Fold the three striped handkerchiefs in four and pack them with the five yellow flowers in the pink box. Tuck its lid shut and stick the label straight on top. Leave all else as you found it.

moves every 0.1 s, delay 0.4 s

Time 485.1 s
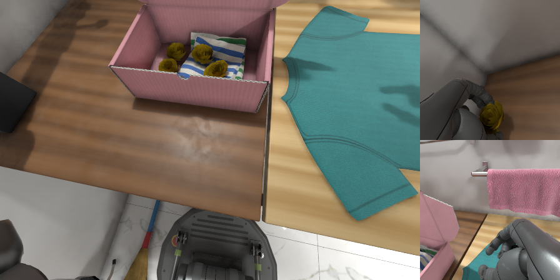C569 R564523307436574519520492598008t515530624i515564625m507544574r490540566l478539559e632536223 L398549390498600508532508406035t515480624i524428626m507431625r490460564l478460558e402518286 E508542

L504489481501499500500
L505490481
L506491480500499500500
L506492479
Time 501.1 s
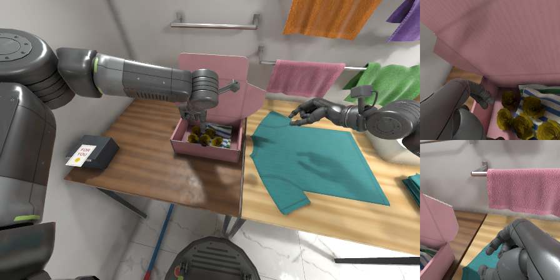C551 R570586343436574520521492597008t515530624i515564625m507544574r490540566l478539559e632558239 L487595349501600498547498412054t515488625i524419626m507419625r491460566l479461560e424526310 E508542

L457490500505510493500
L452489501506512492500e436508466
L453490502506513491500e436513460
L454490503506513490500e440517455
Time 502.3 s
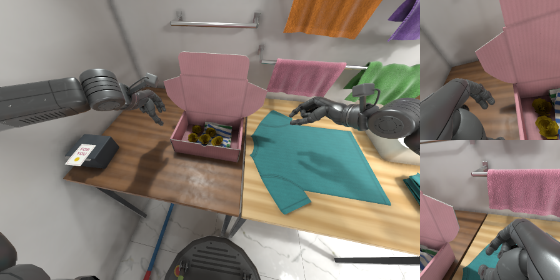C551 R571585343436574520521492597008t515530624i515564625m507544574r490540566l478539559e633558239 L452587353530595509513505401054t515488625i524419626m507419625r491460566l479461560e376537278 E508542

L470498520502512487500
L472499524501511487500
L475500528500510488500
L481499527499508490500
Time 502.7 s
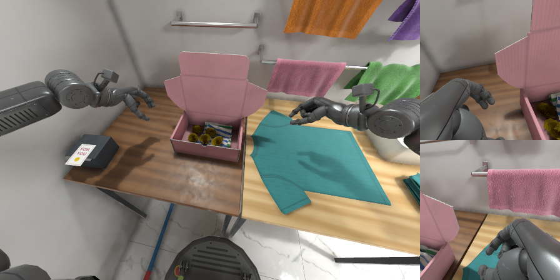C551 R571585343436574520521492597008t515530624i515564625m507544574r490540566l478539559e633558239 L440586358547588504498506400054t515488625i524419626m507419625r491460566l479461560e370543268 E508542

L488498522500506492500
L494498513
hold
L501498499500500500500
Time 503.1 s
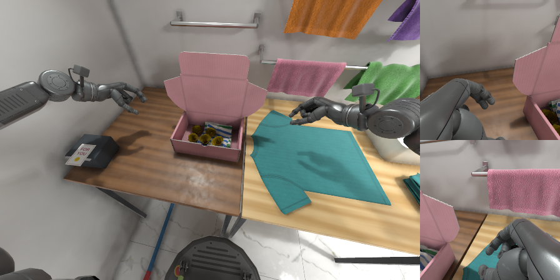C551 R571585343436574520521492597008t515530624i515564625m507544574r490540566l478539559e633558239 L429585368562578496484508402054t515488625i524419626m507419625r491460566l479461560e371546272 E508542

hold
hold
R500497499 L500497499
R500491499501500500500e498500499 L500490499e501501499
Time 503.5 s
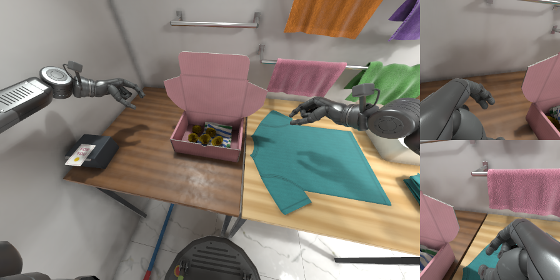C551 R571585343436574520521492597008t515530624i515564625m507544574r490540566l478539559e633558239 L426585374567574493479509403054t515488625i524419626m507419625r491460566l479461560e375548277 E508542

R500482498e497497498 L500481498501500500500e502499498
R501475498e495491498 L500474498e503495498
R500472498e495488500 L500471497e505492500
R501469499e494486501 L501468499e506490501
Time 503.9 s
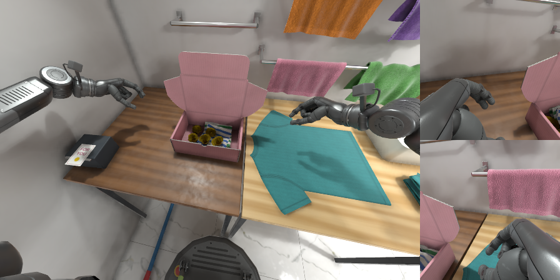C551 R570585343436574520521492597008t515530624i515564625m507544574r490540566l478539559e633558239 L426585374567574492479509403054t515488625i524419626m507419625r491460566l479461560e375548278 E508542

R500473500e494486500 L501472500e506488501
R501474500e495484500 L501475500e506487501
R500478499e495485500 L500479499e506487501
R500477499e495485499 L500478499e506487501
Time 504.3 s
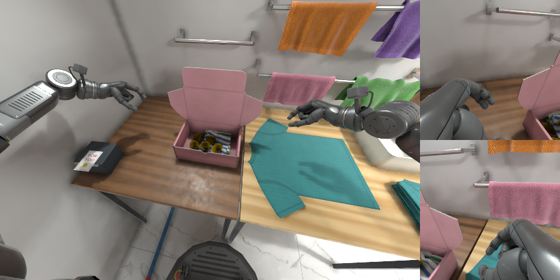C549 R571585347436574521521490597008t515530624i515564625m507544574r490540566l478539559e632565243 L427584379567574493479510403054t515488625i524419626m507419625r491460566l479461560e376557282 E508542

R500477499e495484500 L501476499e506486501
R501478499e495484500 L501477499e506487502
R500478499e495486500 L501478499e507488502
R500479500e494487501 L500478500e508488502
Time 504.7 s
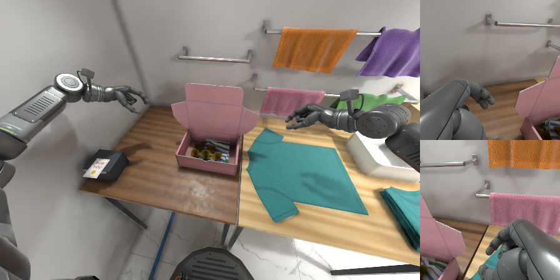C546 R572586352436574521521491597008t515530624i515564625m507544574r490540566l478539559e631570248 L427586384567574493479509403054t515488625i524419626m507419625r491460566l479461560e379562287 E508542

R500480500e494487501 L500480500e509489503
R500485499e494490500 L500485499e509493502
R500491499e495498500 L501491499e508501502
R501497499499500500500e496503501 L501496499e505505503
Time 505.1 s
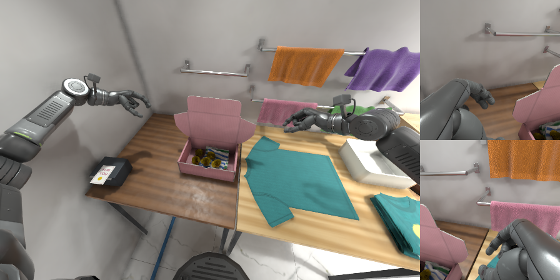C545 R573587356436574521521491597008t515530624i515564625m507544574r490540566l478539559e629574252 L428587388567574493479510403054t515488625i524419626m507419625r491460566l479461560e382567291 E508542

hold
L500497499500500500500
hold
hold
